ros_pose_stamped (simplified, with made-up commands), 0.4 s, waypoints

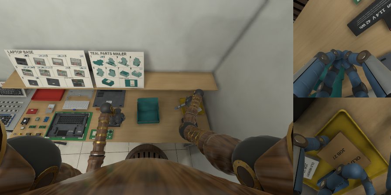R 595 -446 26, 0 -1 -100, 100 10 0, 106, tips 0 -52 181, 142 0 161, -1 73 179, 26 0 114. L 416 230 149, 4 -14 -99, -4 99 -14, 2, tips 0 11 180, 11 0 181, 0 -11 181, -11 0 181. Base. Head 0 60. Camera 102 0 1108, 50 0 -87, 0 -100 0
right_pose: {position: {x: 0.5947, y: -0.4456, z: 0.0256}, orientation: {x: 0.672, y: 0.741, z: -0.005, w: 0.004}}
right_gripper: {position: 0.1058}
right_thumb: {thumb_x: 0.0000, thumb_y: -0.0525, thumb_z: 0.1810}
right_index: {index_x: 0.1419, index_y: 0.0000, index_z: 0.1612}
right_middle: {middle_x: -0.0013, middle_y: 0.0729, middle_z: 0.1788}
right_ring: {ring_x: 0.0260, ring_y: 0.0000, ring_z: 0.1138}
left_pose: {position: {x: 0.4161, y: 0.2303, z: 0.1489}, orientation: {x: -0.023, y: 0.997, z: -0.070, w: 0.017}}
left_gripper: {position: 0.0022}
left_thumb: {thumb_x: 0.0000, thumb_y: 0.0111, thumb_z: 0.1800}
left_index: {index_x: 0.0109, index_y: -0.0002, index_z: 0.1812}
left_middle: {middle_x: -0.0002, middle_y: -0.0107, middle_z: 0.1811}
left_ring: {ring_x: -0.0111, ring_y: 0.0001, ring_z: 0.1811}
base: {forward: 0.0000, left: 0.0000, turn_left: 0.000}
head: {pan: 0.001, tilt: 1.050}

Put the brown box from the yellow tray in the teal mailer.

right_pose: {position: {x: 0.5888, y: -0.4320, z: 0.0698}, orientation: {x: 0.656, y: 0.755, z: -0.007, w: 0.009}}
right_gripper: {position: 0.0910}
right_thumb: {thumb_x: 0.0000, thumb_y: -0.0477, thumb_z: 0.1797}
right_index: {index_x: 0.1461, index_y: 0.0000, index_z: 0.1571}
right_middle: {middle_x: 0.0006, middle_y: 0.0648, middle_z: 0.1788}
right_ring: {ring_x: 0.0262, ring_y: 0.0000, ring_z: 0.1135}
left_pose: {position: {x: 0.4159, y: 0.2303, z: 0.1490}, orientation: {x: -0.023, y: 0.997, z: -0.070, w: 0.017}}
left_gripper: {position: 0.0000}
left_thumb: {thumb_x: 0.0000, thumb_y: 0.0054, thumb_z: 0.1767}
left_index: {index_x: 0.0018, index_y: 0.0008, index_z: 0.1762}
left_middle: {middle_x: -0.0003, middle_y: -0.0011, middle_z: 0.1757}
left_ring: {ring_x: -0.0021, ring_y: 0.0011, ring_z: 0.1761}
base: {forward: -0.0001, left: 0.0000, turn_left: 0.000}
head: {pan: -0.001, tilt: 1.049}
